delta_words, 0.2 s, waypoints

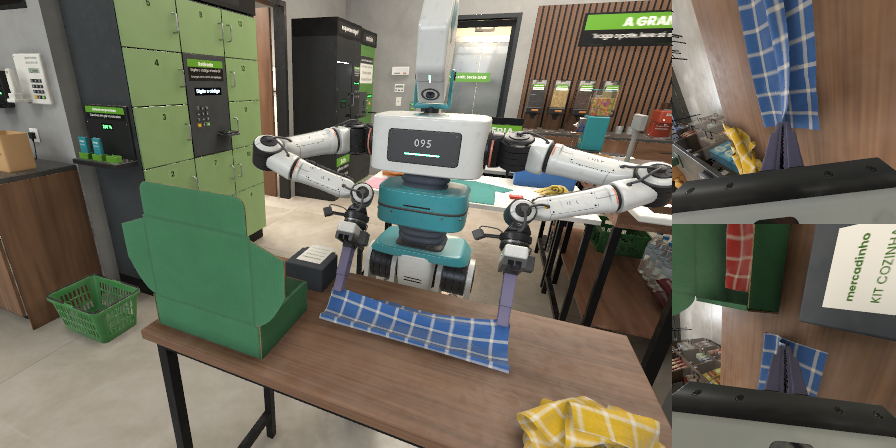R 19 506 834, -23 83 -51, 33 56 76, 2. L 391 499 689, -22 83 -52, 33 56 76, 2. Base. Camera 558, 1 36 93, 100 -2 0

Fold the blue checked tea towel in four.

R right 3 down 6 away 7 tipnear 1 tipleft 1 close 2 L right 4 down 8 away 8 tipaway 0 open 2 B500500500
